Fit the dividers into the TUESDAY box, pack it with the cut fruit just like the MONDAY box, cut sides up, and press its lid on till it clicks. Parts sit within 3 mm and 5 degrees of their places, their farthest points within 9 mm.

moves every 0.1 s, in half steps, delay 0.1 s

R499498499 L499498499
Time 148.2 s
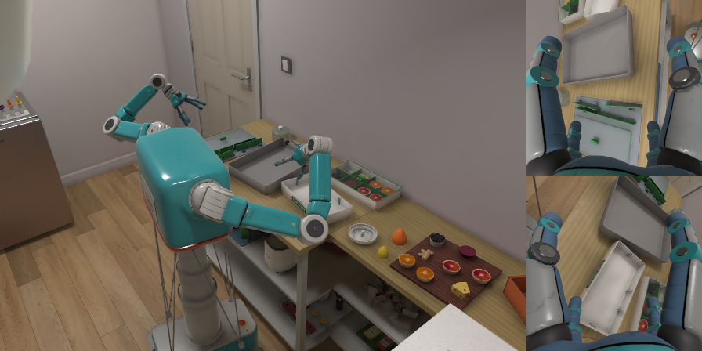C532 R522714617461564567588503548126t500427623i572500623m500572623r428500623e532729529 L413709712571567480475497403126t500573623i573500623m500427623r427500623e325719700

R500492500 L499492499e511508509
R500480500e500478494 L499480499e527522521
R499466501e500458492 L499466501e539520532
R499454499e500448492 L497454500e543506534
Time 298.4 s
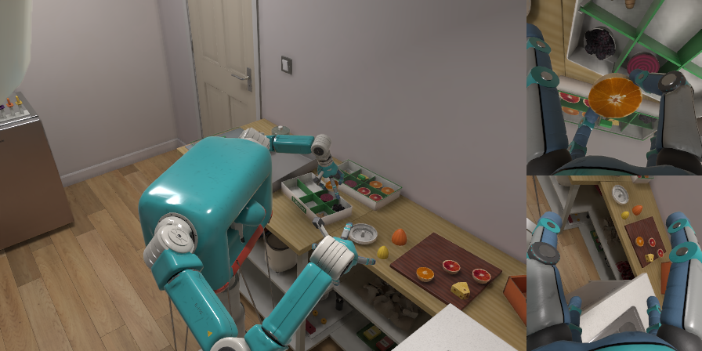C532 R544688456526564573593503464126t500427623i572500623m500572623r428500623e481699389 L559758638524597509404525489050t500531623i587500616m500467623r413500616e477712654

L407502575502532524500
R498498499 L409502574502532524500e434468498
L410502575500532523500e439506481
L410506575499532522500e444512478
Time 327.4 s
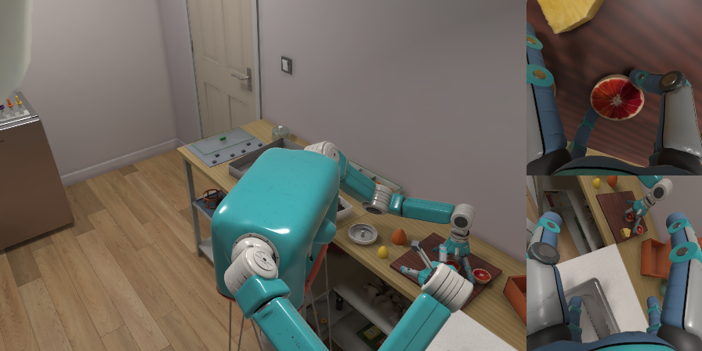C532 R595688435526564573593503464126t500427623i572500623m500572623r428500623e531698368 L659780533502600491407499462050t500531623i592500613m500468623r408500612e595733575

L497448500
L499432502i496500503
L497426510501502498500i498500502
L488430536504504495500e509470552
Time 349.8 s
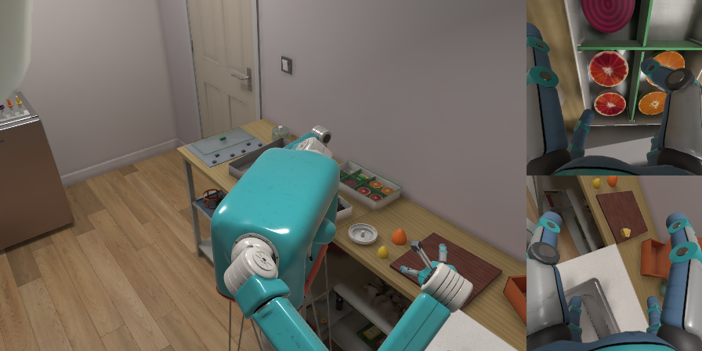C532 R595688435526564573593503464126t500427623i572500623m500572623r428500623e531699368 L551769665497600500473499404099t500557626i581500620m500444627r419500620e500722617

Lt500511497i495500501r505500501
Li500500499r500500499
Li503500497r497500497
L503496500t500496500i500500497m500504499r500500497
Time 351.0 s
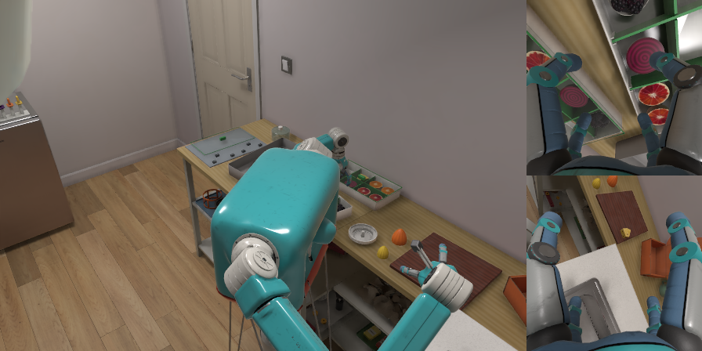C532 R595688435526564573593503464126t500427623i572500623m500572623r428500623e531699368 L575763650508599506435510424090t500554623i550500623m500451623r450500623e506724619

L597492438513552490500t500492500i489500500m500505500r511500500
L598492436516552492500t500492500i495500500m500505500r505500500
L598494436518552493500t500492500i496500500m500503500r504500500e566508512
L595494434518552493500t500500499
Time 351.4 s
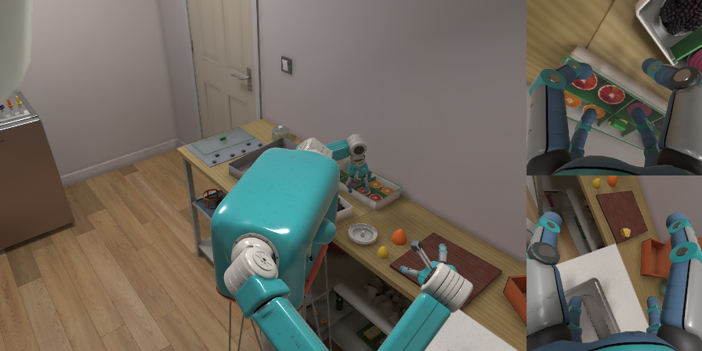C532 R595688435526564573593503464126t500427623i572500623m500572623r428500623e531698368 L599762634520597512411523462070t500544623i539500623m500461623r461500623e521726623

L592492429516554495500t500498500i492500499m500507499r508500499
L588492426517554498500t500496500i499500500m500501500r501500500
L585494421518556499500
L580496418520556500500t500499500i502500500m500499500r498500500
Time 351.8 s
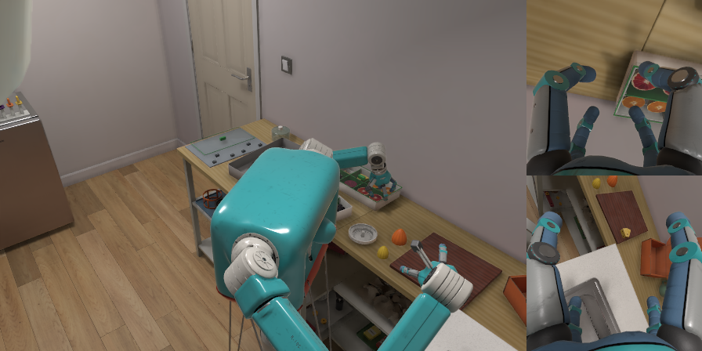C532 R595688435526564573593503464126t500427623i572500623m500572623r428500623e531698368 L619760618529595515404528504062t500540623i534500623m500465623r466500623e538725626

L571496413519556502500t500498500i502500500m500499500r498500500
L566494410518558503500r499500500
L560494408516558505500
L554496403516556505500
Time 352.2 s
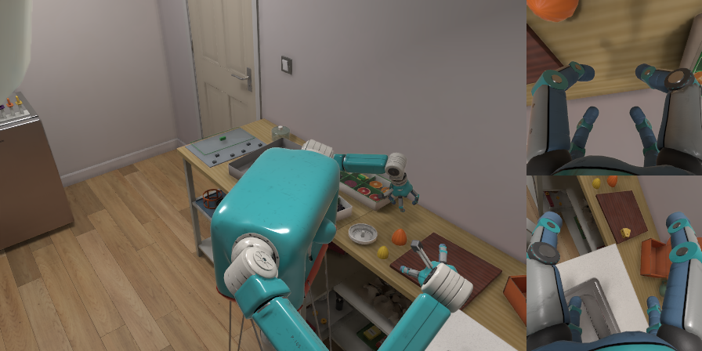C532 R595688435526564573593503464126t500427623i572500623m500572623r428500623e531698368 L635760599534593515415523548061t500538623i537500623m500464623r464500623e557721625

L546498399515556506500
L540498397516558509500
L531498396513558510500
L524498393510556510500
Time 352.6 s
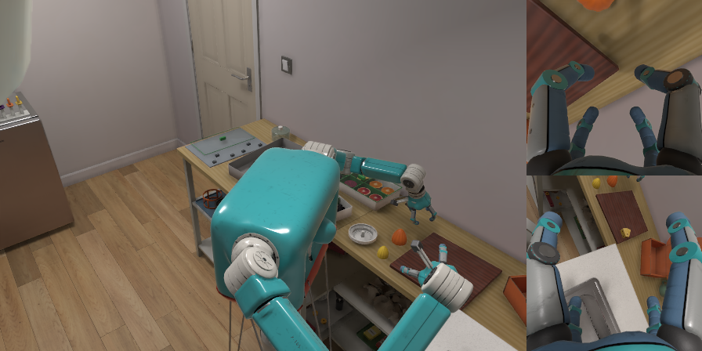C532 R595688435526564573593503464126t500427623i572500623m500572623r428500623e531698368 L645760576535593512443511582060t500537623i537500623m500464623r464500623e575720617

L518500390510556510500e565512444
L515500388508556509500
L511502386507556510500
L510500387506558509500
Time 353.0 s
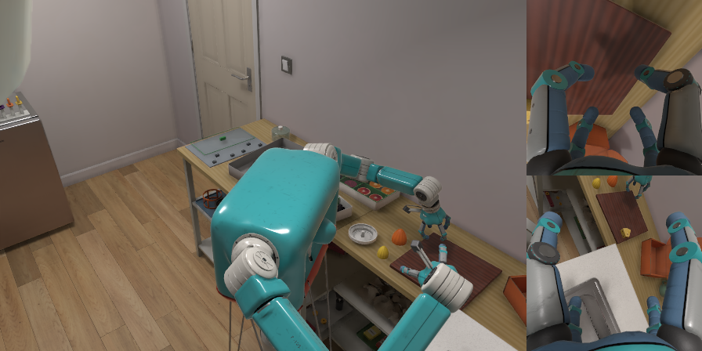C532 R595688435526564573593503464126t500427623i572500623m500572623r428500623e531699368 L649760551533594504482502598060t500537623i537500623m500464623r464500623e589722604

L510500387505558506500
L510500387505556506500
L509500392505554504500
L509500399503552502500
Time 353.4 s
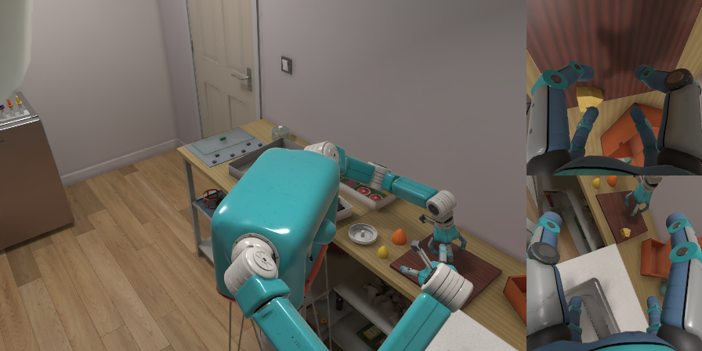C532 R595688435526564573593503464126t500427623i572500623m500572623r428500623e531698368 L651761526528596496525497597060t500537623i537500623m500464623r464500623e600721589

L508500420502542501500
L504498445502528501500
L501498473500514500500
hold
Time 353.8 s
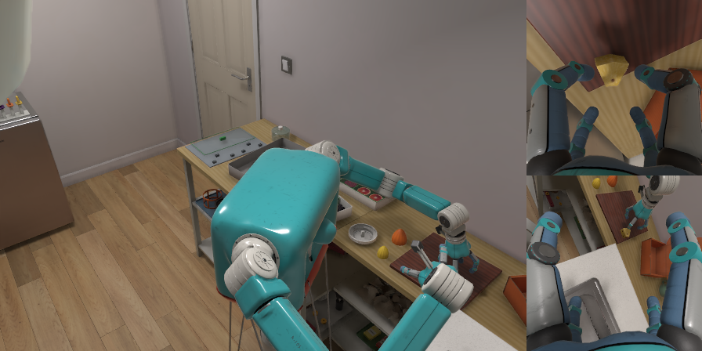C532 R595688435526564573593503464126t500427623i572500623m500572623r428500623e531698368 L652761511526596490550495587060t500537623i537500623m500464623r464500623e604720580

hold
L499496502500500500500
L499496502
L499500502502500501500
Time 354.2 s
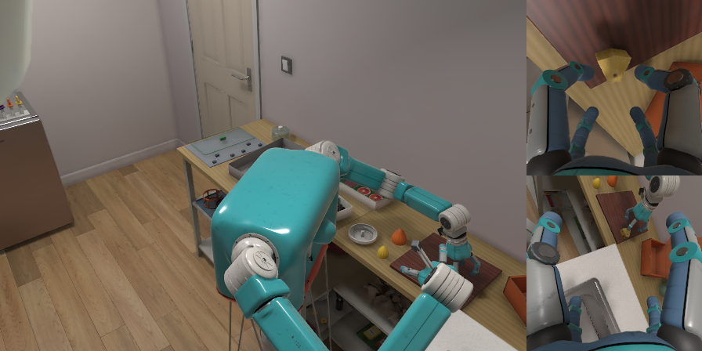C532 R595688435526564573593503464126t500427623i572500623m500572623r428500623e531699368 L652761510525596490552496586060t500537623i537500623m500464623r464500623e605720580

L504510501504500508500
L512520497508498519500
L518530496511498526500
L519536494512498527500
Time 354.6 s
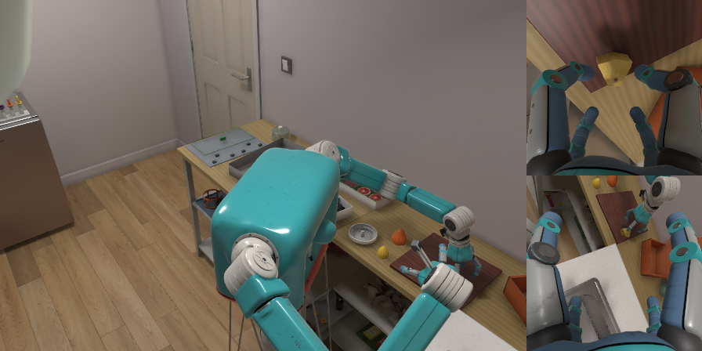C532 R595688435526564573593503464126t500427623i572500623m500572623r428500623e531699368 L654765509516598494551497586060t500537623i537500623m500464623r464500623e607719573

L515538496513498525500
L511538498510498520500
L506534499506500512500
L502530501
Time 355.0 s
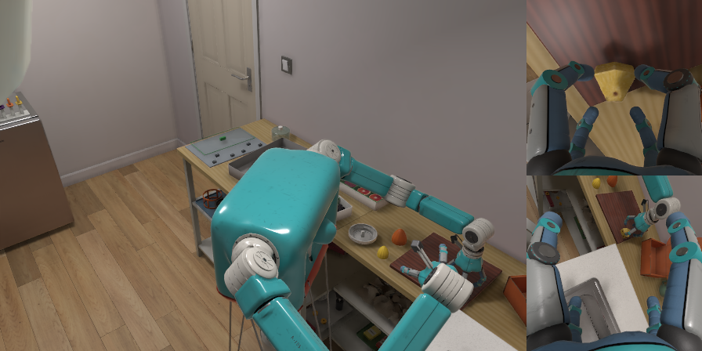C532 R595688435526564573593503464126t500427623i572500623m500572623r428500623e531699368 L657773509500600502551498586060t500537623i537500623m500464623r464500623e609718564

L499526502
L498522503
L498512503
hold
